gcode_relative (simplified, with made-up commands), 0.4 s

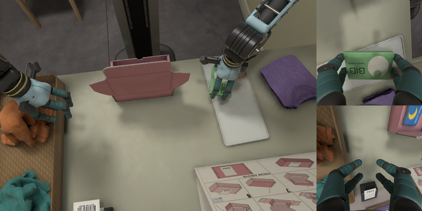R 482 -242 948, 17 26 -95, -4 97 25, 31, tips 18 -23 131, 19 24 131, -19 23 131, -19 -23 132. L 404 268 852, 0 0 -100, -95 31 0, 103, tips 19 58 131, 19 -61 131, -19 -60 132, -19 59 132. Base. Camera 694 28 1507, -33 2 -94, 12 99 -2

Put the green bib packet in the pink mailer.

T1 G91 G1 X0.0 Y0.0 Z0.0 A0.0 B0.0 C0.0 S30.8
T2 G91 G1 X-14.6 Y-16.3 Z10.1 A0.1 B-0.1 C-16.2 S88.0
